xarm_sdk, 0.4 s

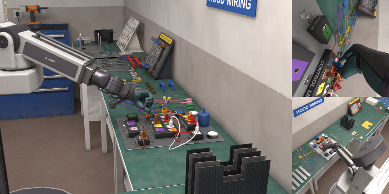R 644 -134 66, 69 -34 -64, 39 92 -6, 0, tips 17 38 121, 16 61 122, 7 33 72, -8 29 65, -17 31 57. Base. Camera 371 -1678 678, 15 93 -33, 99 -15 0
arm.set_servo_cartesian([643.8, -133.5, 66.4, -175.0, 50.1, 160.6])
arm.set_gripper_position(0)
arm.move_thumb(16.6, 37.6, 121.3)
arm.move_index(16.1, 61.4, 122.1)
arm.move_middle(6.6, 32.7, 71.5)
arm.move_ring(-8.1, 28.9, 65.1)
arm.move_little(-17.0, 30.9, 57.4)
base.move(0.0, 0.0, 0.0)

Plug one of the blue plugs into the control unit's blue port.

arm.set_servo_cartesian([649.3, -130.7, 60.1, -175.0, 50.1, 160.5])
arm.move_thumb(16.0, 44.4, 119.3)
arm.move_index(17.1, 54.0, 120.0)
arm.move_middle(6.6, 32.7, 72.0)
arm.move_ring(-8.6, 29.1, 64.1)
arm.move_little(-16.6, 31.1, 57.7)
base.move(-0.1, 0.2, 0.0)
